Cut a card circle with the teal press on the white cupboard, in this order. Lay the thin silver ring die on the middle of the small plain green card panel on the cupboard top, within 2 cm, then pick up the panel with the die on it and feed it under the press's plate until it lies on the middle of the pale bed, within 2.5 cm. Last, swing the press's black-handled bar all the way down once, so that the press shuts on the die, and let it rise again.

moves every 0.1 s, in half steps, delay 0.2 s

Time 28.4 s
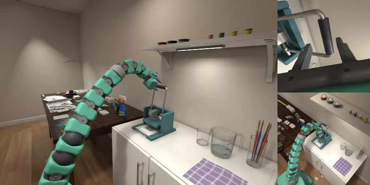C512 R540543499566558548545418536055e461530425

R522518517
hold
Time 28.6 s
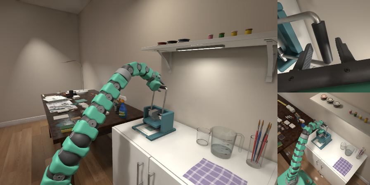C512 R546547504565558549546419535052e469535429

hold
R498496499500500500470
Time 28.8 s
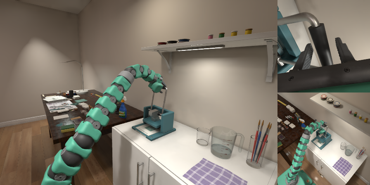C512 R549549506565558549546418534052e472538431

hold
hold
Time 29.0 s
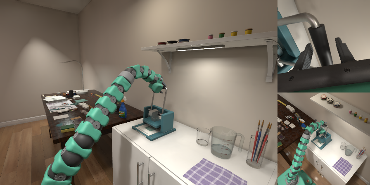C512 R549549506566557549546418534052e472538431

hold
hold
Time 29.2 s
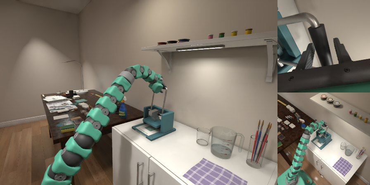C512 R549549506565557549546418534028e472538431

hold
R484496489500500500497
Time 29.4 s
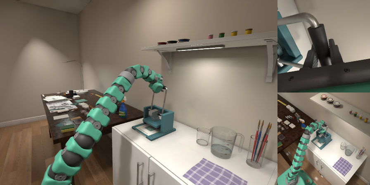C512 R549549506565557549546418535024e473538431

R469494479
R452494467
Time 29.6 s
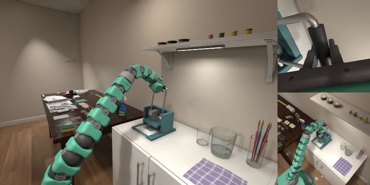C512 R549549506565557549546418535024e473539431

R446498463
R438506455499500502508
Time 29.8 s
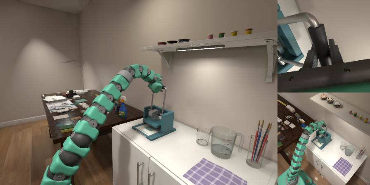C512 R547549504566557549546418535024e467535429

R433514452499500502507
R432522451
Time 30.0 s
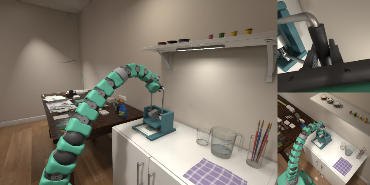C512 R542548500566557550545418534024e459530426

R430532450
R431542453
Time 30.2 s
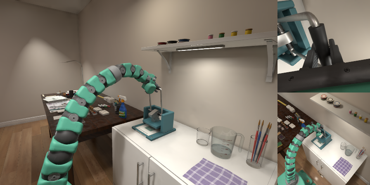C512 R535549495566556550545417534024e449526422

R432550454
R436558456
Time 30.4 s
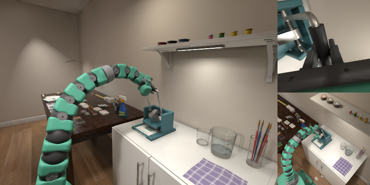C512 R528551489566556550545417534024e439523418

R442564458
R447570461
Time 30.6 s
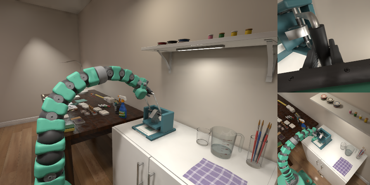C512 R521556484566556550545417534024e431523414

R453576466
R457580471
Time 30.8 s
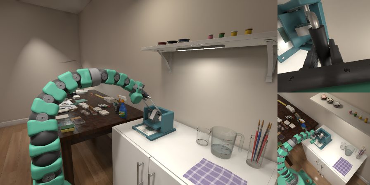C512 R515562480566556550545417534024e424523410

R465582476
R474572482
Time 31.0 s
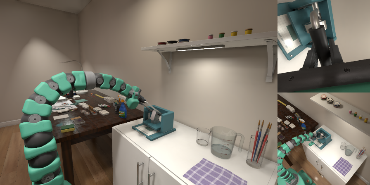C512 R510569476566556550545417534024e419525407

R482556488
R488540492
